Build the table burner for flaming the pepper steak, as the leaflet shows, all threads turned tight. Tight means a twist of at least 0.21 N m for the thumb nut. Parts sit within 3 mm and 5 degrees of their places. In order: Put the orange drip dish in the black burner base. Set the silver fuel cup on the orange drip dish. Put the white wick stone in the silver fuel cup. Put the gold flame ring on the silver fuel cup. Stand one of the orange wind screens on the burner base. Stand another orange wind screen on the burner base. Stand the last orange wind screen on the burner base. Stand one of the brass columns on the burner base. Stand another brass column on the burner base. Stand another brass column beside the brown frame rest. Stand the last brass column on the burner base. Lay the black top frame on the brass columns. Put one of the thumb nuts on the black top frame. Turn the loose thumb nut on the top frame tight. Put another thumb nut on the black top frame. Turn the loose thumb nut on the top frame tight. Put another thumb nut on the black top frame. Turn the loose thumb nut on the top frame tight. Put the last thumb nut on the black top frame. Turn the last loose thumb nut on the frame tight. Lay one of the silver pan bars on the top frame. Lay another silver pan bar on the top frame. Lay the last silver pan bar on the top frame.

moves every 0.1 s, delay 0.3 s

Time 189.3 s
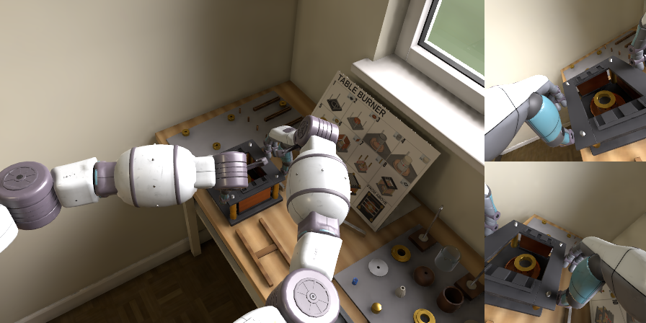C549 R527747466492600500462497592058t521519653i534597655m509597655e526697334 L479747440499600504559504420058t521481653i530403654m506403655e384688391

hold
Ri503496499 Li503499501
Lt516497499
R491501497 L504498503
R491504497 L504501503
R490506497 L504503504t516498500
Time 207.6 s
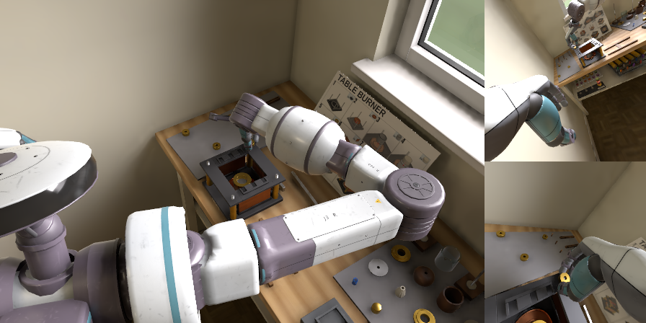C549 R506743485499600500546500589016t521539653i534576654m509575654e581682388 L355713429500600500425500434058t521481653i530403654m506403655e249673340

Rt501500500i500502500
Rt501500500i500502500m500501500
Rt501498500i500503500m500503500
Rm500503500
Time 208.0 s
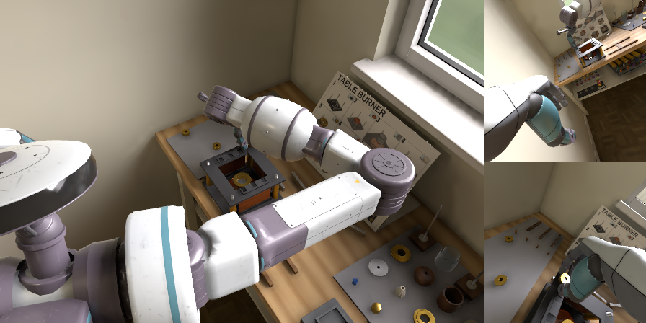C549 R506743485499600500581500559020t520536653i534577654m509577654e576685399 L355713430500600500424500434058t521481653i530403654m506403655e249673340

R500500500500489500500
R500499500500468500500i500502500m500502500
R501498498500451500500
R502498497501445500500
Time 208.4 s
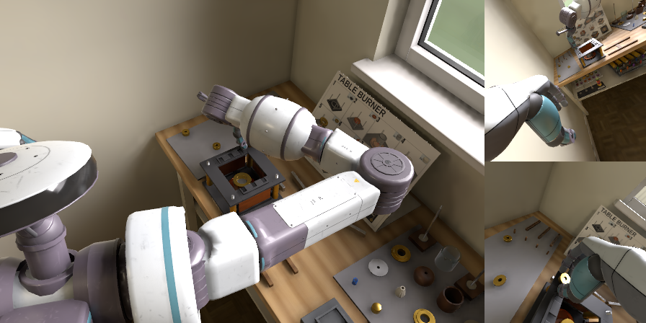C549 R506743485500600500580500560024t521535653i534580654m509580654e576685399 L355713429500600500425500434058t521481653i530403654m506403655e249673340

R503498498501447501500
R502499500501453502500m500501500
R501499501501457502500
R501500501501460502500
